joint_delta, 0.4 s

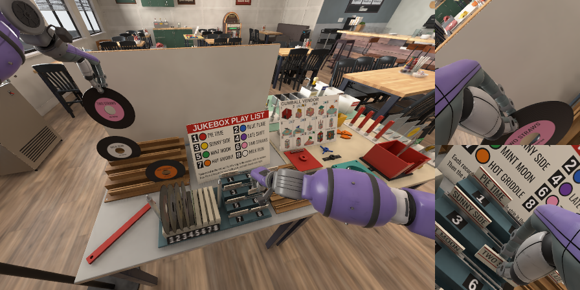R joints 82 47 -95 111 25 -54 55, 474 -118 116, 8 -12 -99, 89 46 1, 0, tips 16 41 124, 22 54 126, 4 53 124, -13 51 122. L joints 114 61 -71 65 76 -75 9, 598 463 447, 1 0 -100, -99 -10 -1, 0, tips 16 -41 124, 22 -54 126, 4 -53 125, -12 -52 121. Torso joints 483. Base. Head 6 42. Camera 142 10 640, 73 8 -67, 11 -99 0

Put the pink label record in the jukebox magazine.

R484490497484480509508500t500513495i499491497m500497499r501497499 L458587520747626512444500t501486494i498509496m500502499r500502500 B500500500 E500500
